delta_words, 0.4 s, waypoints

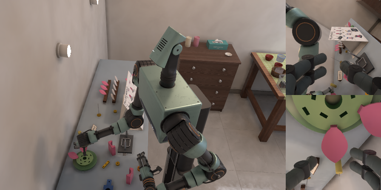R -333 1297 1022, -19 84 51, -95 -3 -30, 50, tips 0 -34 145, 12 33 146, -12 33 147. L 57 1095 792, -16 8 98, 48 88 1, 20, tips 0 19 145, 12 -18 147, -12 -18 146. Base. Camera 2192, 3 64 77, 100 -5 0

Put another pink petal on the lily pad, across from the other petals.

R right 24 up 65 away 87 tipnear 4 ccw 25 tipleft 1 open 1t500500500i500500500m500500500 L right 1 away 1 tipaway 0 open 1t500499500i500500500m500500500 B500500500
